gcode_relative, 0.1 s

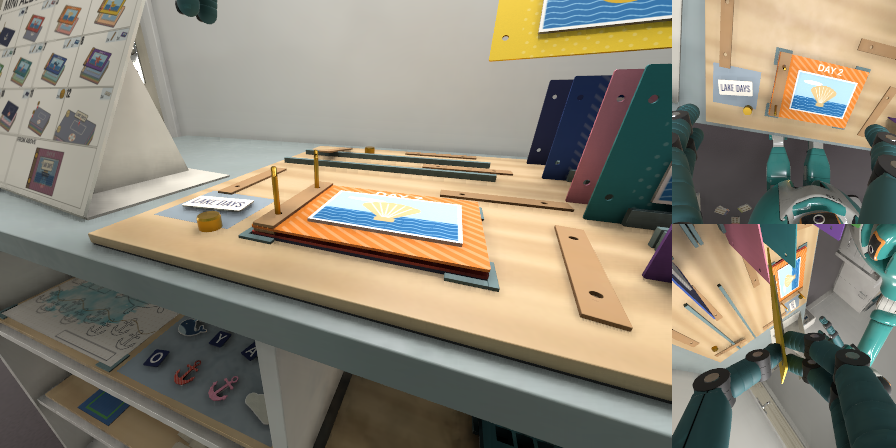R 564 -220 1034, -29 76 -58, -81 13 58, 0, tips 0 -8 144, 12 7 146, -12 5 145. L 427 113 968, -1 -4 -100, 2 -100 4, 126, tips 0 82 142, 12 -81 143, -12 -81 143. Base. Head 13 25. Camera 180 21 897, 88 21 -42, 23 -97 0

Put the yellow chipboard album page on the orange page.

T1 G91 G1 X-8.8 Y13.4 Z-2.1 A0.6 B4.0 C-0.3 S0.0
T2 G91 G1 X-0.1 Y-1.7 Z18.2 A-0.5 B0.1 C3.6 S126.1
